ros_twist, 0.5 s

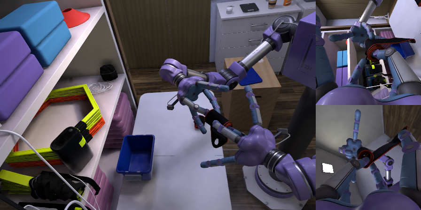R 687 -85 546, 0 98 -22, -98 -4 -20, 3, tips 0 -9 182, 116 0 177, 1 13 182, -126 0 173. L 721 -10 569, 1 -99 -17, -68 12 -72, 24, tips 0 22 179, 146 0 157, 0 -22 179, -146 0 157. Camera 1078 303 1140, -30 -66 -69, -83 54 -15

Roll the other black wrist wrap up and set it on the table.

right_twist: {linear: {x: 0.000, y: 0.000, z: 0.000}, angular: {x: 0.00, y: 0.00, z: 0.00}}
right_gripper: {position: 0.000}
right_thumb: {thumb_x: 0.000, thumb_y: 0.000, thumb_z: 0.000}
right_index: {index_x: 0.000, index_y: 0.000, index_z: 0.000}
right_middle: {middle_x: 0.000, middle_y: 0.000, middle_z: 0.000}
right_ring: {ring_x: 0.000, ring_y: 0.000, ring_z: 0.000}
left_twist: {linear: {x: -0.042, y: -0.001, z: 0.008}, angular: {x: -0.03, y: -1.86, z: -0.29}}
left_gripper: {position: 0.024}
left_thumb: {thumb_x: 0.000, thumb_y: 0.000, thumb_z: 0.000}
left_index: {index_x: 0.000, index_y: 0.000, index_z: 0.000}
left_middle: {middle_x: 0.000, middle_y: 0.000, middle_z: 0.000}
left_ring: {ring_x: 0.000, ring_y: 0.000, ring_z: 0.000}
